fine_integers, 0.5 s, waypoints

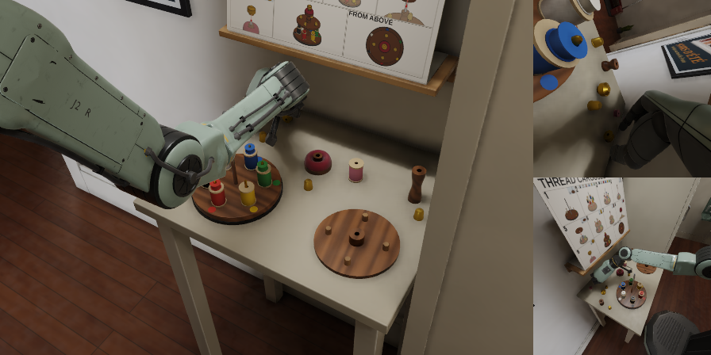R 696 285 43, 64 7 -76, -11 99 0, 19, tips 20 30 149, 20 83 150, 8 52 89, -14 48 80. Camera 41 -454 800, 44 56 -70, 73 -67 -8
69600,28484,4315,-1376,24378,487,1860,1964,2979,14883,2009,8277,14999,824,5222,8934,-1354,4799,7964

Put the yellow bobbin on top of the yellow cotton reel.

69825,28453,1719,-1485,24380,521,1867,1966,2977,14884,1994,8298,14996,820,5216,8937,-1357,4798,7974
